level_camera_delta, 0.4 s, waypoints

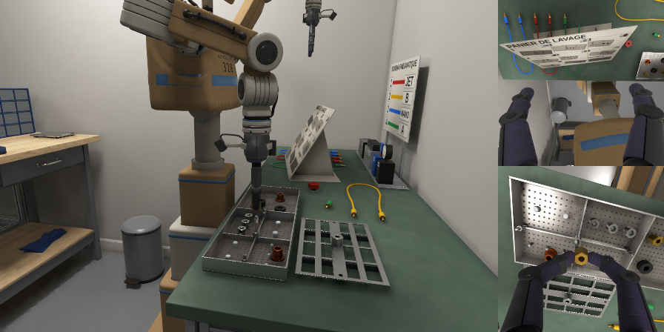R 18 238 617, 1 100 -1, 2 1 100, 13, tips 0 -15 145, 0 15 146. L 238 -138 1246, 0 100 0, -16 0 -99, 126, tips 0 75 146, 0 -74 147. Base. Camera 1218, 0 25 97, 100 -1 0

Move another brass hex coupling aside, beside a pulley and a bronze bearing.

R539497587501482501487t500509497i500487495 L500500500500500500500 B500500500
